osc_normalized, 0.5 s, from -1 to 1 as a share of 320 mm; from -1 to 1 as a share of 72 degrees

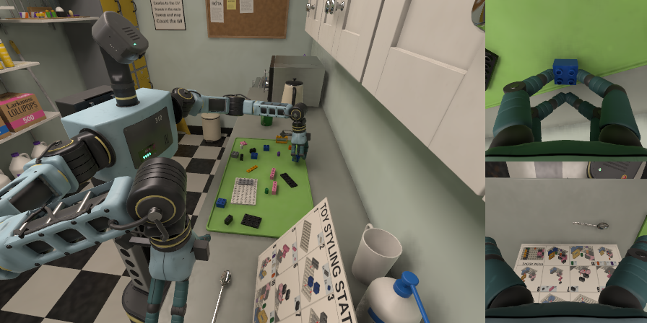R 466 -351 222, 0 0 -100, -25 97 0, 112, tips 19 -95 113, 19 94 113, -19 94 113, -19 -94 113. L 555 445 47, 17 -2 -98, 12 99 0, 25, tips 19 20 130, 19 -22 131, -19 -6 125, -19 5 126. Base. Camera 646 -520 636, -31 77 -55, 93 37 0

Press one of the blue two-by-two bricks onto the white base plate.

[0.000, 0.000, 0.000, 0.000, 0.000, 0.000, -1.00, 0.000, 0.000, 0.000, 0.000, 0.000, 0.000, 0.000, 0.000, 0.000, 0.000, 0.000, 0.000, -0.063, -0.176, 0.064, 0.000, 0.000, -0.157, 0.82, 0.000, 0.000, 0.000, 0.000, 0.000, 0.000, 0.000, 0.000, 0.000, 0.000, 0.000, 0.000, 0.000, 0.000, 0.000]
